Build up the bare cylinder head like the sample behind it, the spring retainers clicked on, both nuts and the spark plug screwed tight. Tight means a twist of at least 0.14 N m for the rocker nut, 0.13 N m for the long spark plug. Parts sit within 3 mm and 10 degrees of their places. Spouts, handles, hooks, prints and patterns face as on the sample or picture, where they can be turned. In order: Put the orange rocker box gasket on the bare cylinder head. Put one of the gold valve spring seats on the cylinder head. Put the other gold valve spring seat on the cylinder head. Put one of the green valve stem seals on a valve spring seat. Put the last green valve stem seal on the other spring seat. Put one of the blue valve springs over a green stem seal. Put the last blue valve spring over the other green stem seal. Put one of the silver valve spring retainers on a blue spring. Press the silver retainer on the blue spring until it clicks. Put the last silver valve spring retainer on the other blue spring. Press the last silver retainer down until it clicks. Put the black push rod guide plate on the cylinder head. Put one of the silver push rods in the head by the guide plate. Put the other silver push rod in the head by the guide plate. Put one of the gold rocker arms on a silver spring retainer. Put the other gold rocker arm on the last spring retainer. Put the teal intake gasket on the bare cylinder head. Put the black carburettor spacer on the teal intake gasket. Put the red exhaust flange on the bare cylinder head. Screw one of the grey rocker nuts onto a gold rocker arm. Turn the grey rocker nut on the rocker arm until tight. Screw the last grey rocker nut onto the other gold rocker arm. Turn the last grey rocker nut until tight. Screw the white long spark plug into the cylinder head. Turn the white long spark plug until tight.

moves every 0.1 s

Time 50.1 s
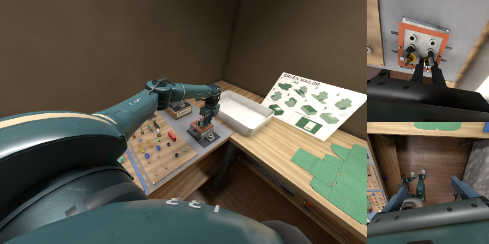C542 R610523247500600501579500438110e599488176 L534627385499600500580501559020e476552343 E538542

L500494500
L500487500
L500475500
L498465499
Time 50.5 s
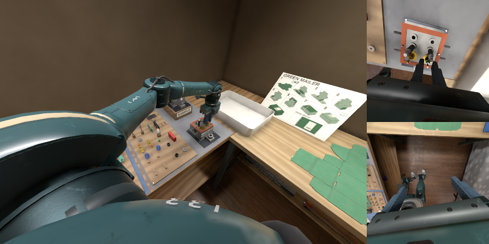C542 R610523247500600501579500438110e599488176 L534623385499600500581501559020e474549343 E538542

L488463497
L475471494500500500504e466479508
L462486491
L454500488
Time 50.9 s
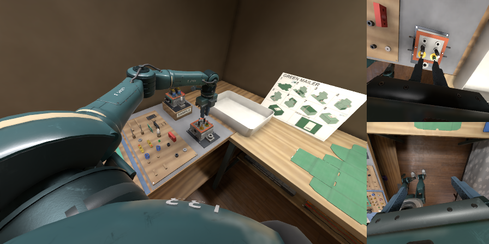C542 R610524247500600501579500438110e599488176 L525610383500600500580500559024e461542346 E538542

L449510487
L450513487
L451516487
L451517487
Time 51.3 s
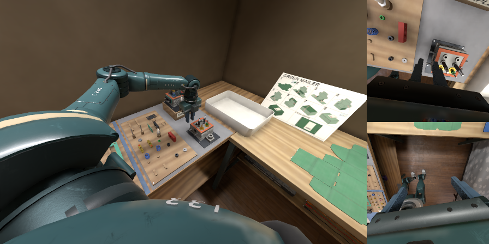C542 R610524247500600501579500438110e599488176 L507614379500600500580500559024e439542345 E538542

L452518487
L452519487
L453519488
L452519488
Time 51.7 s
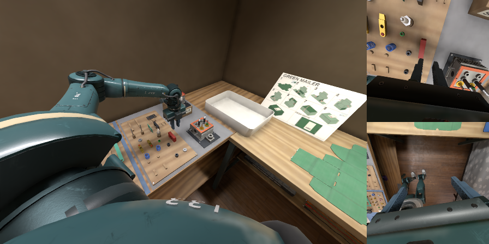C542 R610524247500600501579500438110e599488176 L484622373500600500581500559024e421544338 E538542

L452519488
L454520488
L462523490
L472527493500500501500
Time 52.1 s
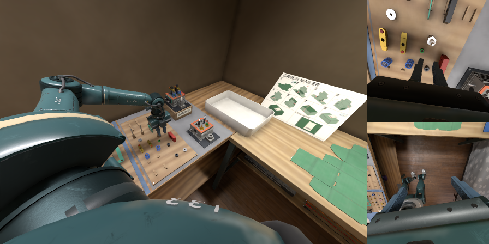C542 R610524247500600501579500438110e599488176 L467630368500600500580500559024e408544331 E538542

L485524496
L495518499
L500509500
hold
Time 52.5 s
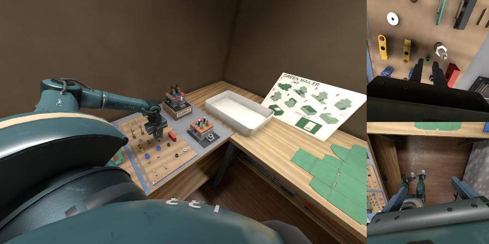C542 R610524247500600501579500438110e599488176 L461639367499600500581501559024e408546330 E538542

hold
L500503500
L500506501
L500510500
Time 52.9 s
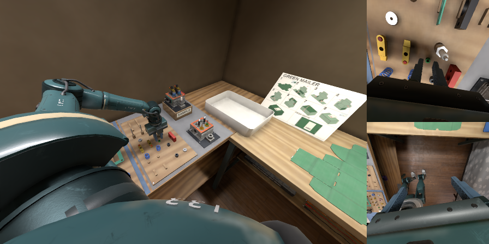C542 R610524247500600501579500438110e599488176 L461640367499600500580501559024e409546331 E538542

L500512500
L500512500
L501509500
L500505500
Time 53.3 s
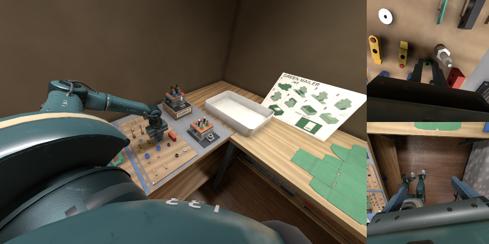C542 R610524247500600501579500438110e599488176 L462645367499600500581501559024e410547332 E538542

hold
hold
L500500500500500499477
hold
hold
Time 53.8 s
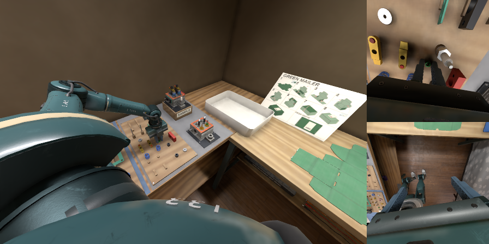C542 R610524247500600501579500438110e599488176 L461645367500600500580500559014e410547332 E538542

hold
hold
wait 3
L500499500
L501494500
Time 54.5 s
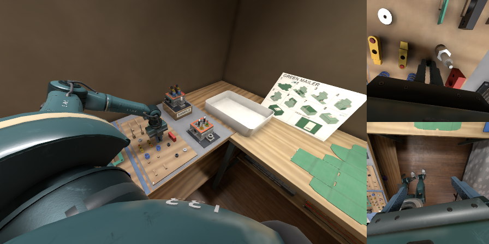C542 R610524247500600501579500438110e599488176 L461645367500600500581500559011e410547331 E538542

L503487500
L511478502
L522472504
L536471507e517493513
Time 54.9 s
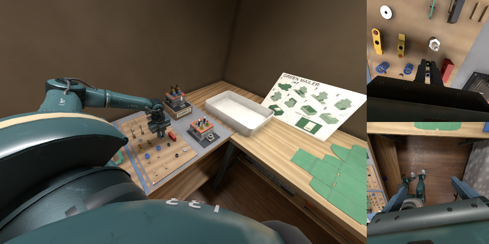C542 R610524247501600501579500438110e599488176 L468635368500600500580500559011e410546332 E538542

L544473508e527495518
L548475509
L547477509
L548477509
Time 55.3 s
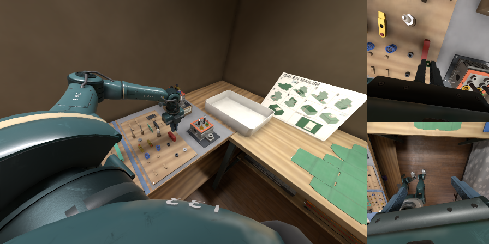C542 R610523247501600501579500438110e599488176 L487624372500600500580500559011e422544339 E538542

L549477510
L548478509
L548477510
L548477509
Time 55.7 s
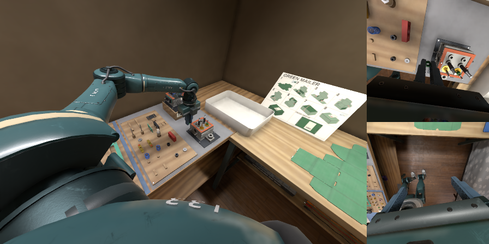C542 R610523247501600501579500438110e599488176 L507615376500600500580501559011e439542345 E538542

L548480509
L543490508
L536502507
L521511504
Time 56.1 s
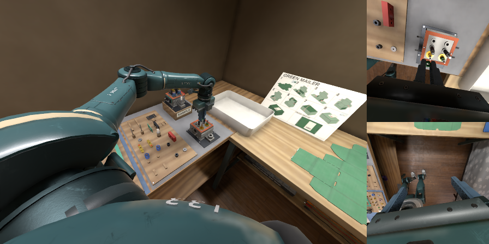C542 R610523247501600501579500438110e599488176 L524612379499600500581501559011e456542346 E538542

L508513502
L500509501500500500500
hold
hold
hold
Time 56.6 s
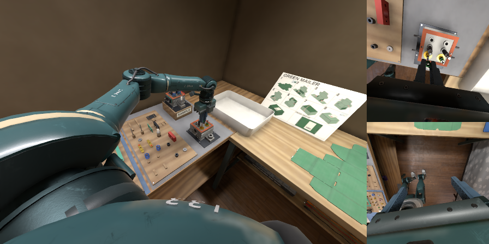C542 R610523247500600501579500438110e599488176 L525615379499600500581501559011e459544346 E538542

L500502500
L500505500
L500508500
L500509500
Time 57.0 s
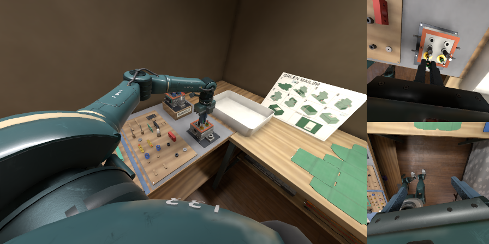C542 R610523247500600501579500438110e599488176 L525617379499600500580501559011e460545346 E538542

L500509499
L500508499
L500510500
L500515500
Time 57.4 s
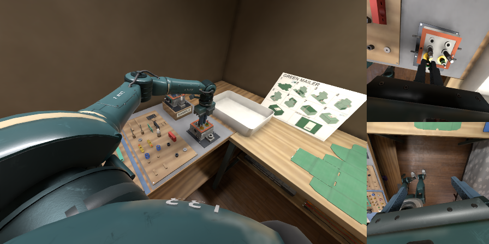C542 R610523248501600501579500438110e599488176 L525620379500600500580500559011e460546346 E538542

L499519500
L499524500
L499525500e505508499
L499524500
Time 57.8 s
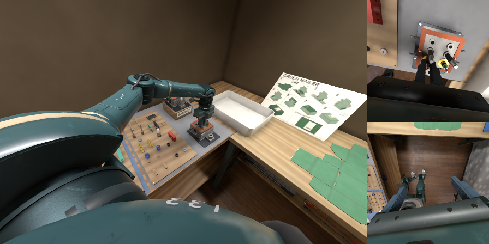C542 R610523247501600501579500438110e599488176 L525625379500600500581500559011e461548346 E538542

L499520500
L499518500
hold
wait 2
L500511500
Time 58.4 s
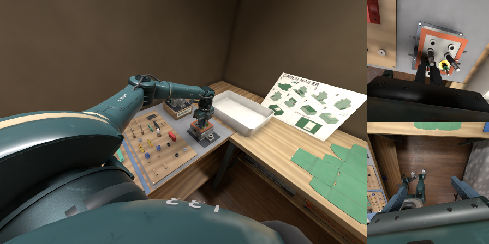C542 R610523248501600501579500438110e599488177 L525627380500600500580500559011e462549346 E538542

L500508500
L500504500
L500501500500500500510
L500501500500500500508
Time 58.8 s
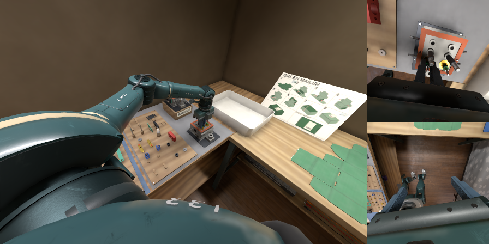C542 R610523247500600501579500438110e599488176 L525626379499600500580501559012e461549346 E538542

hold
hold
hold
hold
L500499500
